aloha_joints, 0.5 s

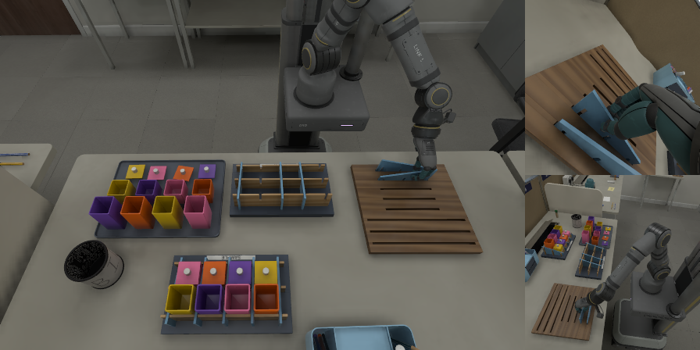R joints -21 16 22 116 -60 34 87, 435 245 48, 0 0 -100, 100 0 0, 0, tips 13 35 104, 20 45 105, 5 45 105. Torso joints 400. Base. Camera 866 -182 694, -55 -1 -83, 0 100 -1
[-0.360, 0.277, 0.381, 2.029, -1.045, 0.585, 1.521, 0.00, 0.013, 0.035, 0.104, 0.020, 0.045, 0.105, 0.005, 0.045, 0.105, 0.400, 0.000, 0.000, 0.000]

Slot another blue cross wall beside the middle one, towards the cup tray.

[-0.266, 0.124, 0.398, 2.029, -0.820, 0.660, 1.315, 0.00, 0.020, 0.075, 0.074, 0.015, 0.023, 0.093, 0.003, 0.025, 0.091, 0.400, 0.000, 0.000, 0.000]
